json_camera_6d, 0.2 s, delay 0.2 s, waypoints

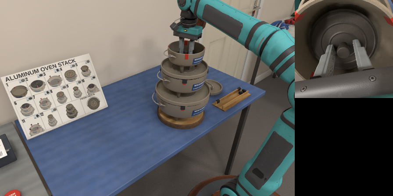R 170 -201 1027, 1 82 57, -81 -33 49, 34. Camera 762, -1 -82 -57
{"arm": {"position": [0.170, -0.201, 1.027], "rotation": [-0.591, 0.463, -0.661, -0.807, -0.328, 0.492], "gripper": 0.034}}

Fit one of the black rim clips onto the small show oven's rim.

{"arm": {"position": [0.176, -0.233, 1.008], "rotation": [-0.591, 0.467, -0.658, -0.807, -0.329, 0.491], "gripper": 0.034}}
